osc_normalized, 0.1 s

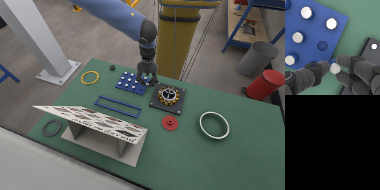R 526 -206 63, 0 1 -100, -12 99 1, 9, tips 0 -16 177, 15 15 178, -15 17 178. Base. Camera 1048 -172 707, -56 -6 -83, -11 99 0

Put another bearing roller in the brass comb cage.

[0.060, 0.069, 0.030, 0.004, -0.006, -0.099, 1.00, 0.000, 0.000, 0.000, 0.000, 0.000, 0.000, 0.000, 0.000, 0.000, 0.000, 0.000, 0.000]
